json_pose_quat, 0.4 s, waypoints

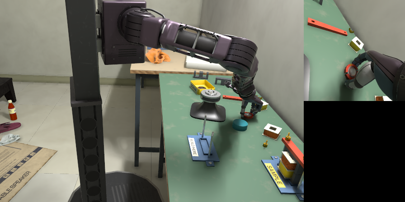R 560 -163 815, 0 0 -100, 98 22 0, 48, tips 13 9 105, 20 70 105, 5 69 106, -8 34 56, -18 33 50. Base. Camera -135 -960 1338, 27 85 -44, 96 -29 4
{"arm": {"position": [0.560, -0.163, 0.815], "rotation": [0.001, -0.625, -0.781, 0.001], "gripper": 0.048, "thumb": [0.013, 0.009, 0.105], "index": [0.020, 0.070, 0.105], "middle": [0.005, 0.069, 0.106], "ring": [-0.008, 0.034, 0.056], "little": [-0.018, 0.033, 0.050]}, "base": [0.000, 0.000, 0.000]}

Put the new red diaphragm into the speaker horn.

{"arm": {"position": [0.560, -0.164, 0.814], "gripper": 0.039, "thumb": [0.013, 0.011, 0.105], "index": [0.020, 0.063, 0.105], "middle": [0.005, 0.062, 0.106], "ring": [-0.008, 0.034, 0.055], "little": [-0.017, 0.033, 0.050]}}
